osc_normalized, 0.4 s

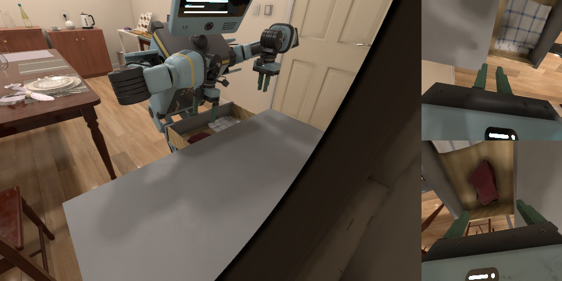R 359 -140 861, 1 -14 -99, 100 2 1, 104. L 417 169 923, 0 0 -100, -100 0 0, 20. Base. Camera 930 -599 1253, -61 54 -58, 65 76 2

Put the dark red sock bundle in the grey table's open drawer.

[0.116, 0.000, 0.288, 0.000, 0.000, 0.000, -0.89, 0.000, 0.000, 0.000, 0.000, 0.000, 0.000, 0.63, 0.000, 0.000, 0.000]
